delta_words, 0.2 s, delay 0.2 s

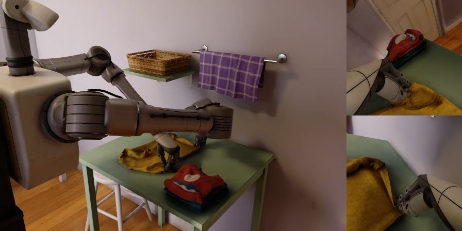R 122 635 1258, -7 99 -8, 19 9 98, 0, tips 18 46 134, 27 55 136, 5 54 137, -11 51 131. L -22 646 1059, 0 100 0, -80 1 61, 0, tips 17 -41 135, 26 -54 136, 6 -53 135, -11 -52 131. Base. Camera 662, 0 36 93, 100 0 0

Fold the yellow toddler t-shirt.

R down 1 tipaway 0t503527487i493481492m500488494r500500500 L left 1 down 3 tipaway 0t504469485i494519491m500508496r500500500 B500500500
